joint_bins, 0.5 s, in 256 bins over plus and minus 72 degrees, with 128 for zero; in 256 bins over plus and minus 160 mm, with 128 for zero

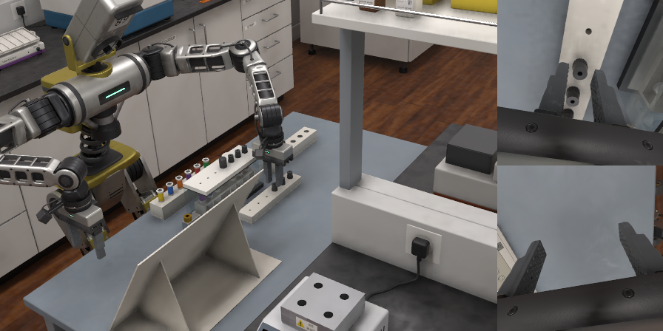R joints 121 78 -123 110 -85 86 -59, 380 -380 121, 0 0 -100, -100 0 0, 80. L joints 97 30 -111 76 -79 75 -46, 531 177 61, 0 0 -100, -100 0 0, 26. Torso joints 413. Base. Camera 1506 -1112 1071, -55 66 -51, 79 60 -7

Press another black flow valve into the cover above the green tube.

128 128 128 128 128 128 128 187 126 127 127 127 127 126 128 60 128 128 128 128
